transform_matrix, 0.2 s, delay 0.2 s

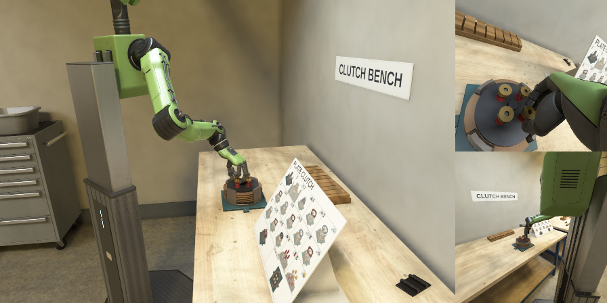R 241 -419 112, -1 3 -100, 24 -97 -3, 26, tips 14 26 124, 24 67 125, 6 68 125, -10 40 66. Base. Camera -658 -1279 646, 67 67 -32, 70 -71 -5
matrix: 0.971 0.240 -0.007 0.241 0.240 -0.970 0.034 -0.419 0.002 -0.034 -0.999 0.112; gripper: 0.026; thumb: 0.014 0.026 0.124; index: 0.024 0.067 0.125; middle: 0.006 0.068 0.125; ring: -0.010 0.040 0.066
base: 0.000 0.000 0.000

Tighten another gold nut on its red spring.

matrix: 0.971 0.240 -0.007 0.241 0.240 -0.970 0.032 -0.419 0.001 -0.033 -0.999 0.112; gripper: 0.016; thumb: 0.015 0.031 0.124; index: 0.024 0.062 0.125; middle: 0.006 0.063 0.125
